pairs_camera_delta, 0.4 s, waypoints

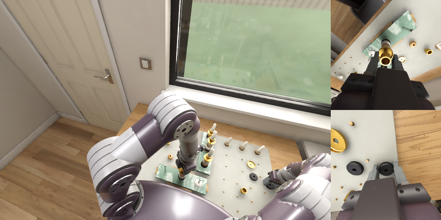R 615 435 792, 0 68 74, 94 25 -23, 43. L 94 299 691, 0 68 73, -36 -69 63, 39. Base. Camera 902, 0 -68 -74

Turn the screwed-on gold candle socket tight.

R: position x=+0 y=+0 z=+0 rotation rx=+0.2 ry=+0.0 rz=+0.0 grip=-10 | L: position x=+0 y=+0 z=+0 rotation rx=+0.0 ry=+0.2 rz=+0.2 grip=-22 | base forward=+1 left=+0 turn_left=+0.0
